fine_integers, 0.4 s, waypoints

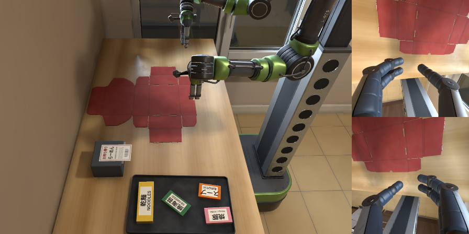R 440 -179 208, 0 24 -97, 0 -97 -24, 30, tips 0 -24 146, 12 23 147, -12 23 147. L 437 177 210, 0 -25 -97, 0 -97 25, 29, tips 0 24 145, 12 -22 146, -12 -22 146. Base. Camera 575 1018 928, -6 -69 -72, -100 5 3
43979,-17896,20798,-28973,8,-17,3007,0,-2396,14559,1152,2322,14680,-1151,2321,14680,43701,17691,20971,28939,-8,25,2921,0,2400,14538,1151,-2232,14643,-1152,-2231,14643,0,0,0

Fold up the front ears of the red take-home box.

43924,-17889,9788,-28976,7,-36,2987,0,-2424,14566,1151,2251,14644,-1152,2250,14644,43679,17689,9956,28941,-10,49,2940,0,2397,14512,1151,-2269,14652,-1152,-2269,14652,17,-8,-1
